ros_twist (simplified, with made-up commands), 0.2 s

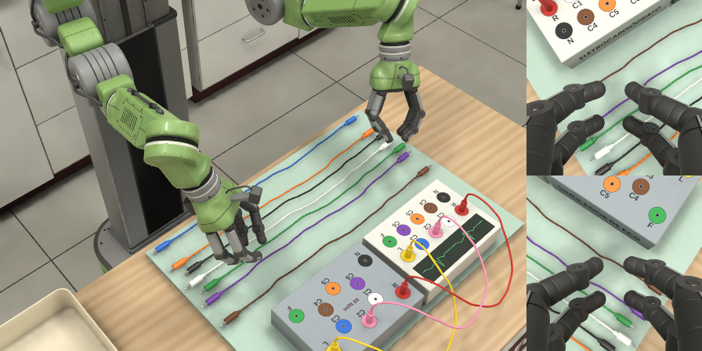R 601 -203 141, 37 25 -89, 57 -82 0, 17, tips 19 -17 146, 18 16 146, -18 17 146, -18 -17 147. L 586 195 141, 38 -25 -89, -57 -82 -1, 17, tips 18 17 147, 18 -16 146, -18 -17 147, -18 16 146. Base. Camera 1128 -628 1082, -50 44 -75, 67 75 -1

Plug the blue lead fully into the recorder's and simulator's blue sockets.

right_twist: {linear: {x: -0.127, y: -0.049, z: -0.067}, angular: {x: -0.31, y: 0.30, z: 1.02}}
right_gripper: {position: 0.017}
right_thumb: {thumb_x: 0.000, thumb_y: 0.000, thumb_z: 0.000}
right_index: {index_x: 0.000, index_y: 0.000, index_z: 0.000}
right_middle: {middle_x: 0.000, middle_y: 0.000, middle_z: 0.000}
right_ring: {ring_x: 0.000, ring_y: 0.000, ring_z: 0.000}
left_twist: {linear: {x: -0.110, y: 0.040, z: -0.067}, angular: {x: 0.31, y: 0.33, z: -0.99}}
left_gripper: {position: 0.017}
left_thumb: {thumb_x: 0.000, thumb_y: 0.000, thumb_z: 0.000}
left_index: {index_x: 0.000, index_y: 0.000, index_z: 0.000}
left_middle: {middle_x: 0.000, middle_y: 0.000, middle_z: 0.000}
left_ring: {ring_x: 0.000, ring_y: 0.000, ring_z: 0.000}
cmd_vel: {linear: {x: 0.000, y: 0.000}, angular: {z: 0.00}}
